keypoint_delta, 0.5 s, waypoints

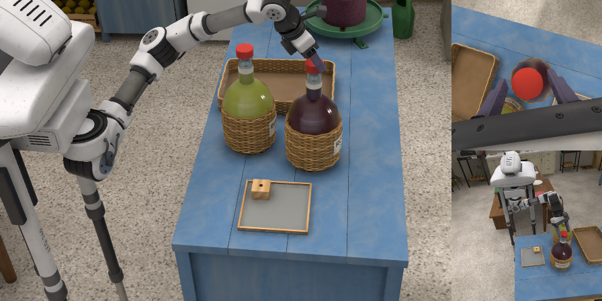R 168 961 1480, 45 88 17, 36 -1 -93, 66. Base. Camera 2167, -5 65 76, 100 7 0

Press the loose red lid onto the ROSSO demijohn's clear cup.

R462449480481502537511502463 B500500500
